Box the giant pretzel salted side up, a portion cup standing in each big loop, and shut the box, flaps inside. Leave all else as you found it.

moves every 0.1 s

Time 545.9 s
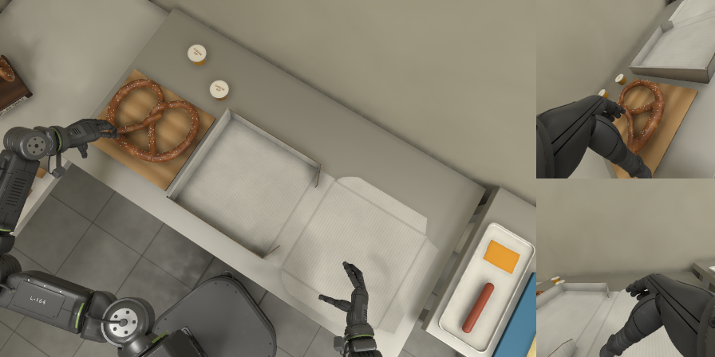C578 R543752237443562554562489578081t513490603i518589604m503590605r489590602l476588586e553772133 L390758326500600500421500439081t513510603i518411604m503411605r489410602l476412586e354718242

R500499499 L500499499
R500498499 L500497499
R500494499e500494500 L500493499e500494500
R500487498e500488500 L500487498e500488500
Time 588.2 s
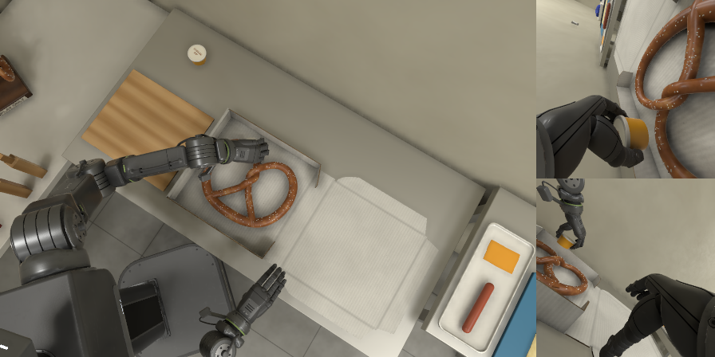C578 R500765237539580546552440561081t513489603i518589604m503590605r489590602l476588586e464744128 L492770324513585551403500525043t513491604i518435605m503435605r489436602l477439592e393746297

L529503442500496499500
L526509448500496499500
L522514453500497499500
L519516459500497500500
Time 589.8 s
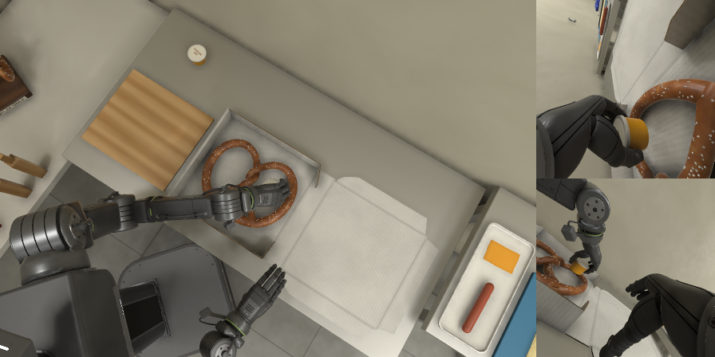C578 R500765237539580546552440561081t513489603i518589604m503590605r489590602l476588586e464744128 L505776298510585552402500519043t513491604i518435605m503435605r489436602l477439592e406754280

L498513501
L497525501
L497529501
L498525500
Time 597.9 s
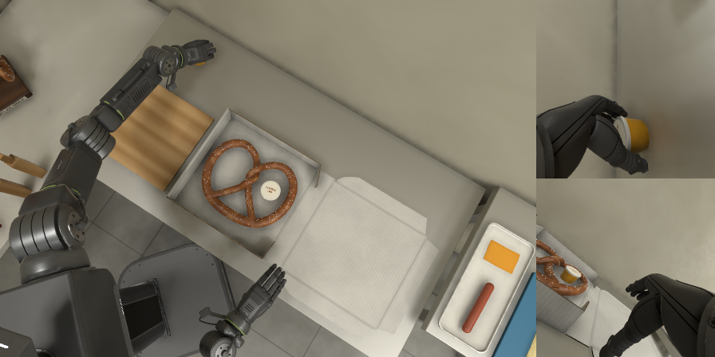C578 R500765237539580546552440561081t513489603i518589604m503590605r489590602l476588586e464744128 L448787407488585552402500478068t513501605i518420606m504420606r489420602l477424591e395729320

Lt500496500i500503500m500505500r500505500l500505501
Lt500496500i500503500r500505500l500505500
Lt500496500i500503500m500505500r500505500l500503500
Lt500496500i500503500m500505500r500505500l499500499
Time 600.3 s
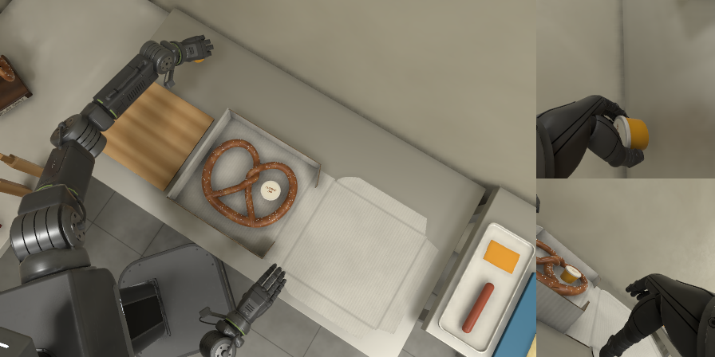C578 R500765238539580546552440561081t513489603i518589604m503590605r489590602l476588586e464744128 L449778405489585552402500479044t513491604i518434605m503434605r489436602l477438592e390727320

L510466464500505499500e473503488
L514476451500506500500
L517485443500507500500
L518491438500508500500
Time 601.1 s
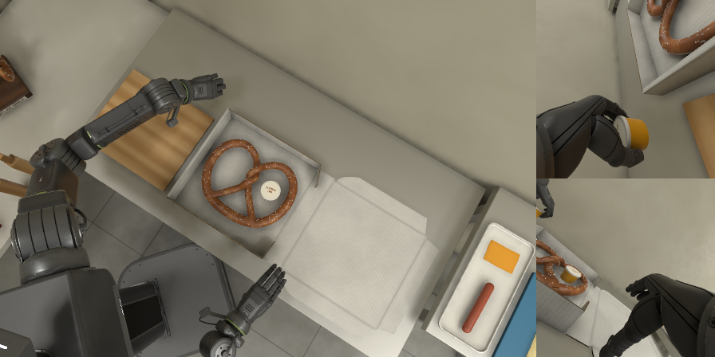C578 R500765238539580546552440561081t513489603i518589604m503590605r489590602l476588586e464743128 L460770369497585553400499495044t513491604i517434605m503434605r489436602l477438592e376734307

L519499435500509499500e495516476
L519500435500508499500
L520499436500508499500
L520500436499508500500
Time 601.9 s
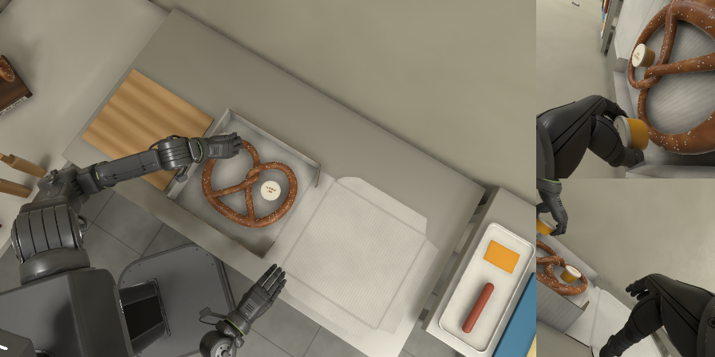C578 R500765237539580546552440561081t513489603i518589604m503590605r489590602l476588586e464743128 L472771330506585553401500512044t513491604i517434605m503434605r489436602l477438592e376743293

L513515456500506500500
L510514465499505500500
hold
L502503491
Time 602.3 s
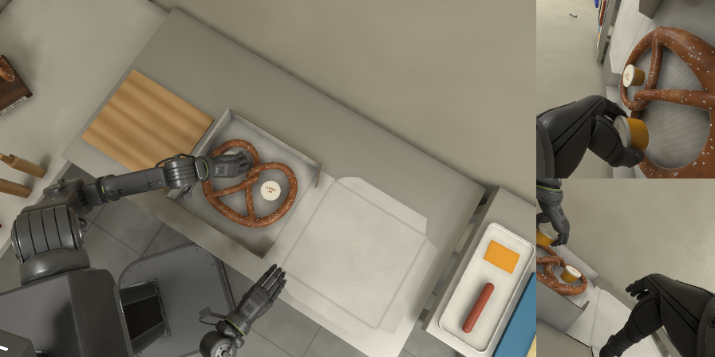C578 R500765237539580546552440561081t513489603i518589604m503590605r489590602l476588586e464743128 L476776318509585552402499518044t513491604i517434605m503434605r489436602l477438592e378747287

hold
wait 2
L499499499t499487499i500508499
L499501499e500502495
L498513499
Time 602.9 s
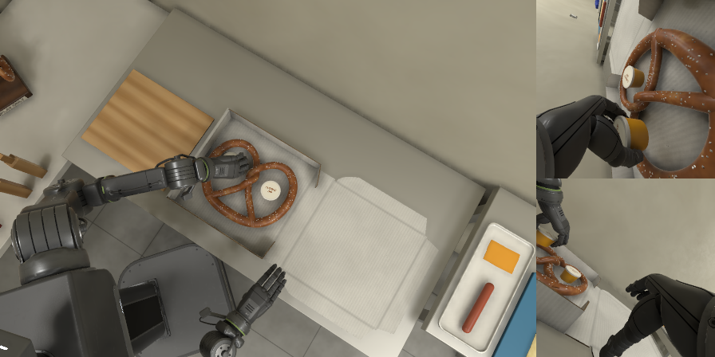C578 R500765237539580546552440561081t513489603i518589604m503590605r489590602l476588586e464743128 L476776317509585552402500518044t512491604i518434606m503434605r489436602l477438592e378747287

L498525499
L498529499
L498525499
L499515499
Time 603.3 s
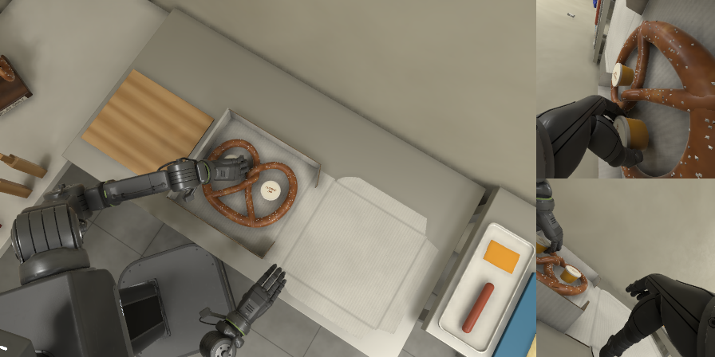C578 R500765237539580546552440561081t513489603i518589604m503590605r489590602l476588586e464743128 L476784317509585552402500518044t512491604i518434606m503434605r489435602l477438592e378748284

L499507499
hold
hold
hold
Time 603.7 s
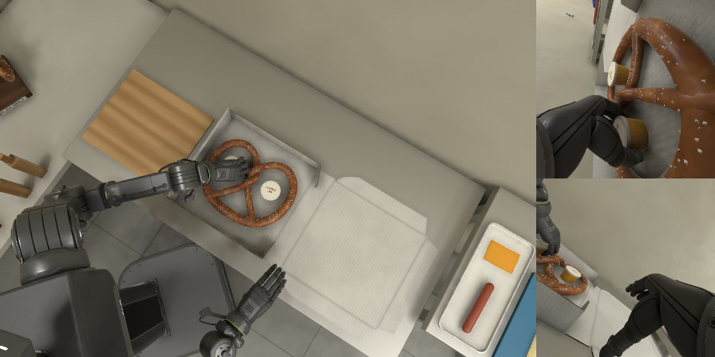C578 R500765237539580546552440561081t513489603i518589604m503590605r489590602l476588586e464743128 L476787317509585552402500518044t512491604i518434606m503434605r489435602l477438592e378748283

Lt500494500i500504500m500502500r500500501
Lt501500500i500501500m500501500r500501500
Lt500501500i500499500m500499500r500499500l500499500
Lt500501500i500498500m500498500r500498499l500498500
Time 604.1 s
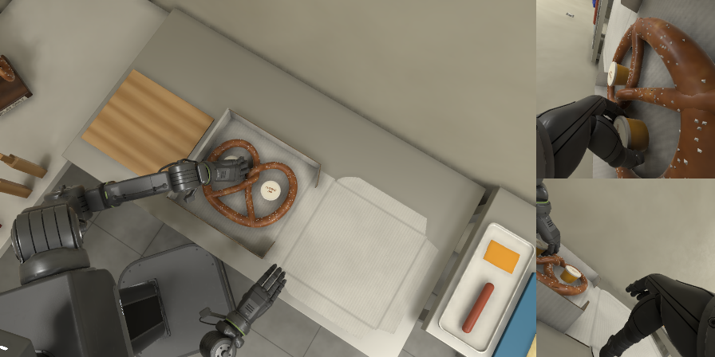C578 R500765237539580546552440561081t513489603i518589604m503590605r489590602l476588586e464743128 L476787317509585552402500518048t512493605i518433606m503433605r489435602l477438592e378748283

Lt499501500i500498500m500497500r500497500l500497500
Lt500502500i500497500m500497500r500497500l500496500
Lt500507500i500491500m500492500r500490500l500488500
Lt500508500i500489500m500490500r500488500l500484498
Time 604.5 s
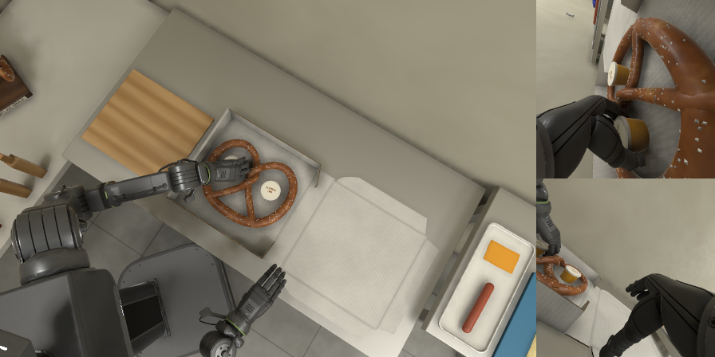C578 R500765237539580546552440561081t513489603i518589604m503590605r489590602l476588586e464743128 L476787317509585552402500518059t512497605i518426606m503426605r489427602l476428592e378748283

Lt500505500
hold
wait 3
L499498500
L499490500
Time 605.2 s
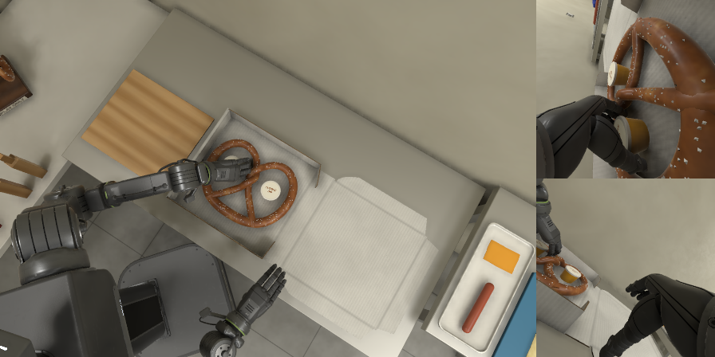C578 R500765237539580546552440561081t513489603i518589604m503590605r489590602l476588586e464743128 L476787317509585552402500518068t512501605i518421606m503421605r489421602l476420590e378748283

L499475500
L499458499
L499446499
L500439499
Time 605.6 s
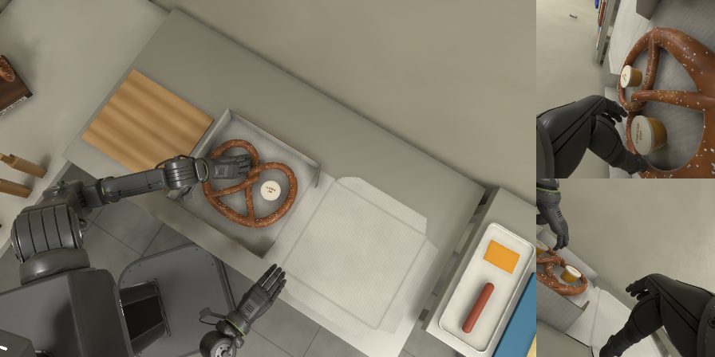C578 R500765237539580546552440561081t513489603i518589604m503590605r489590602l476588586e464743128 L476775317509585552402500518068t512501605i518420606m503421605r489421602l476420590e377747287

L500435500
L499445500
L499466499e509499511
L499485499
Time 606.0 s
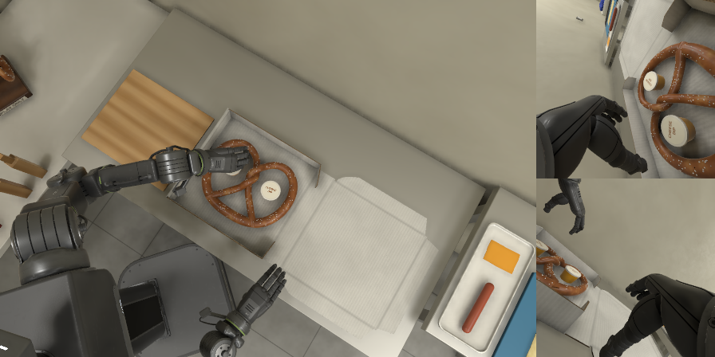C578 R500765237539580546552440561081t513489603i518589604m503590605r489590602l476588586e464743128 L476757317509585552402500518068t512501605i518420606m503421605r489421602l476420590e381745294

L499495499
hold
hold
B501500499
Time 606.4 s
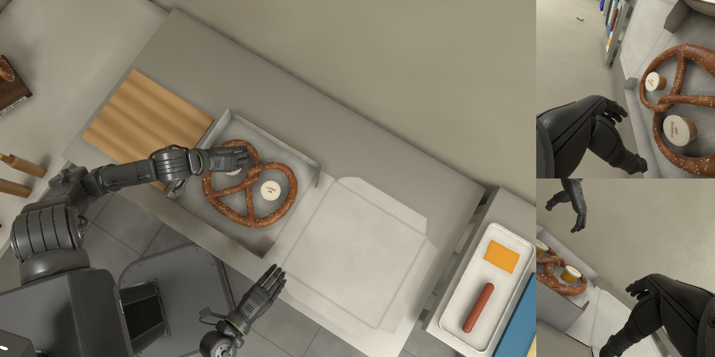C578 R500765237539580546552440561081t513489603i518589604m503590605r489590602l476588586e464743128 L476756317509585552402500518068t512501605i518420606m503421605r489421602l476420590e382745294

B509496490
B522488476
B533482463
B538479458
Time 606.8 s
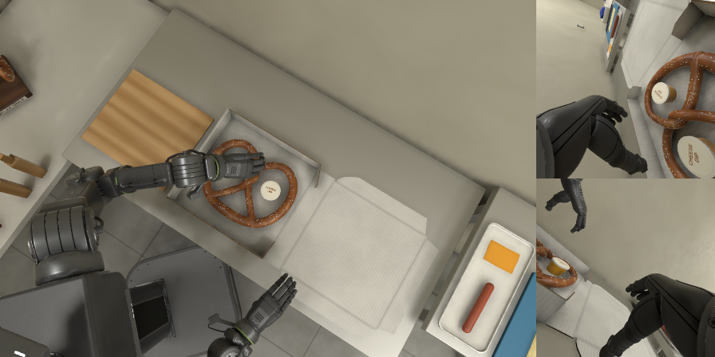C578 R510764230542580543555440557081t513489603i518589604m503590605r489590602l476588586e468743122 L491755311513585551403500525068t512501605i518420606m503421605r489421602l476420590e397745293

B534481462
B523488474
hold
L490498503500500498500
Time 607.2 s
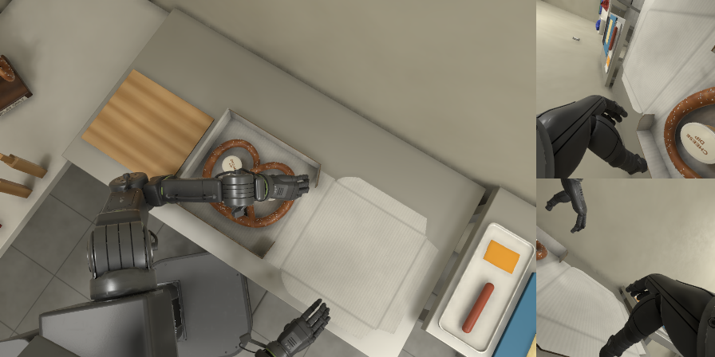C578 R527765217545580540561440552081t513489603i518589604m503590605r489590602l476588586e472743115 L515756300516585550405499533068t512501605i518420606m503421605r489421602l476420590e415745291

hold
L500501501
hold
hold
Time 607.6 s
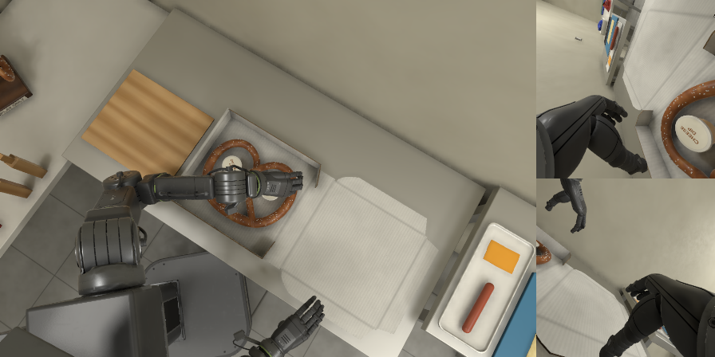C578 R524765219545580539560440553081t513489603i518589604m503590605r489590602l476588586e472743115 L511756301517585550405500532068t512501605i518420606m503421605r489421602l476420590e414745291

hold
hold
hold
R499503500e501503500 L499503500e501504500
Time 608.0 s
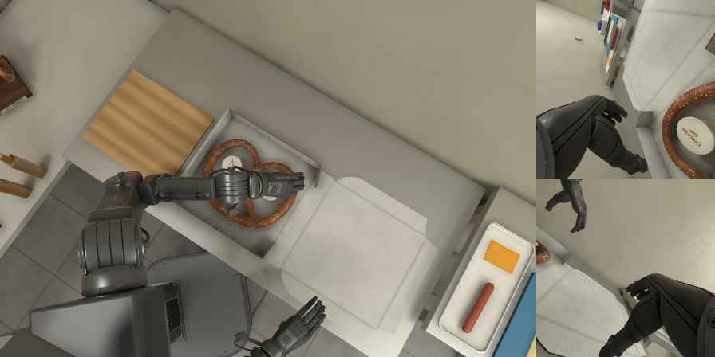C578 R524764218545580540560440553081t513489603i518589604m503590605r489590602l476588586e472743115 L512756301517585550405500532068t512501605i518420606m503421605r489421602l476420590e414745291

R501511499e501511500 L501511499e501511500
R500519499e500519500 L500519499e500519500
R499525499e499525500 L499525499e500524500
R499526500e499527500 L499526500e500527500
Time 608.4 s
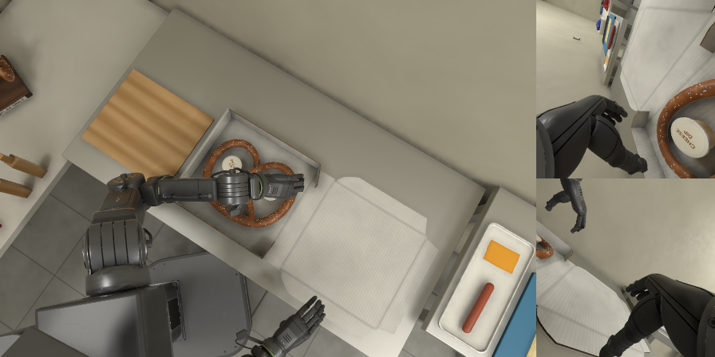C578 R524769218545580540560440553081t513489603i518589604m503590605r489590602l476588586e472749115 L512760301517585550405500532068t512501605i518420606m503421605r489421602l476420590e414750291

R499523500e501525500 L499522500e501525501
Re501516500 L499514499e501517501
R499506499 L499506499
hold
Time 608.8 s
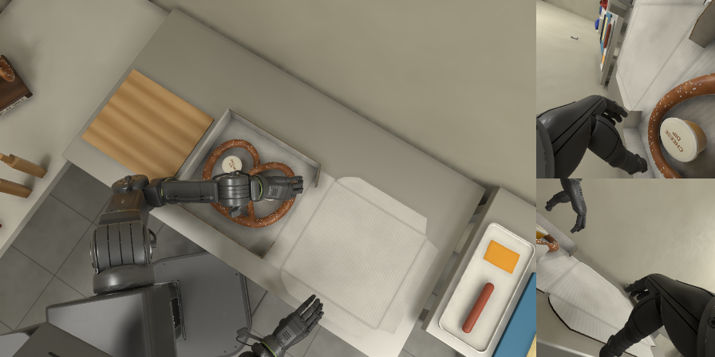C578 R524776219545580540560440553081t513489603i518589604m503590605r489590602l476588586e472755115 L512767301517585550405500532068t512501605i518420606m503421605r489421602l476420590e415757291

hold
hold
hold
R501505495503495498500t500504501i500496501m500496500r500496500l500497502 L510500503496496495500
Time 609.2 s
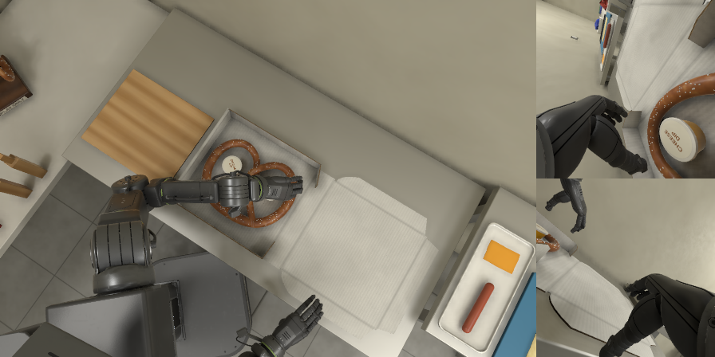C578 R524776218545580540560440553081t513489603i518589604m503589605r489590602l476588586e472755115 L512768301517585550405500532068t512501605i518420606m503421605r489421602l476420590e415757291

R501510490506490495500t500510501i500490501m500490500r500490500l500493504 L521499506492492490500
R501514486508486493500t500512501i500487501m500488500r500488500l500491504 L529499508489489487500
R500515485508484493500t500513500i500488500m500488500r500488500l501490504 L531500508488489486500
R500516485508483493500t500512500i500489500m500488500r500488500l501491502 L531500508488488485500
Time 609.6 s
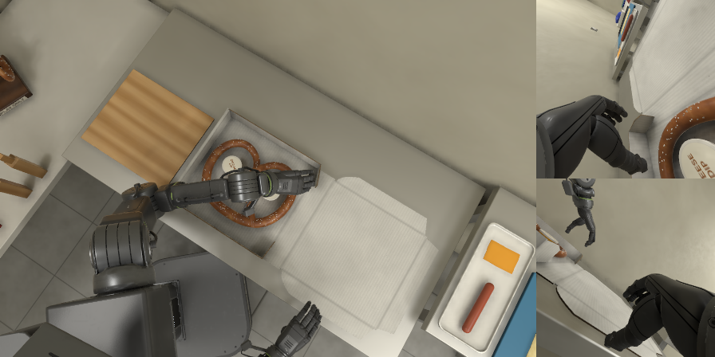C578 R525780215544572554546431555058t513504604i518573606m503575605r490575602l477577591e467754111 L522768303524588541403517520068t512501605i518420606m503421605r489421602l476420590e420760287

R499516485508484493500t500512500i500489500m500488500r500488500l500489501 L531500508488488485500
R498514488505489496500t500513500i500489500m500488500r500488500l500487500 L531500508488488485500
Rt500505500i500498500m500499500r500495500l500494500 L532500508488488485500
Rt501520496i500490498m500495499r500495500l500495500 L532500508488488485500
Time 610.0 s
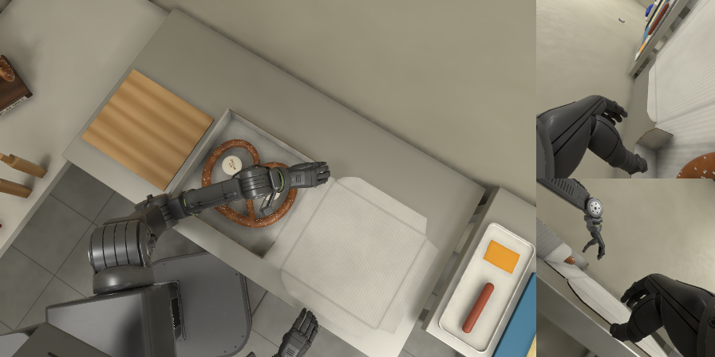C578 R524784212540567563536426556036t513516604i518564606m503565605r490563602l477564591e455758114 L533768306534588533406535502068t512501605i518420606m503421605r489421602l476420590e428764280

Rt500501500i500496500m500495500 L532501508488488485500e525506481
Rt500500501m500495500 L532501509488488485500e523504487
Rt501508498i500494499m500497499 L531500509489488485500e522502492
Rt500498500i500501500m500499500 L531500509489488485500e522501493
